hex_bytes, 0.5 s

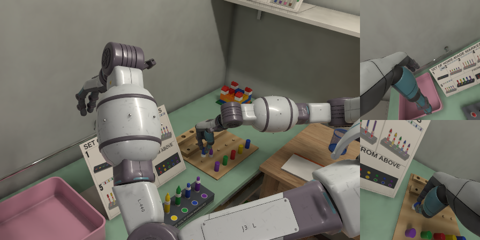R 158 957 1284, 1 100 0, -58 1 82, 1, tips 21 40 153, 25 69 155, 9 55 80. L -192 585 908, 0 100 0, 77 0 -64, 119, tips 22 14 152, 30 -130 154, 6 -130 154. Base. Camera 1050, 3 54 84, 100 -6 0

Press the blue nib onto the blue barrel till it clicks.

B8053A5FE7EE80A666FFF80080080080080080080080E7EF800800800800800800000800800800800800800800800800800800800
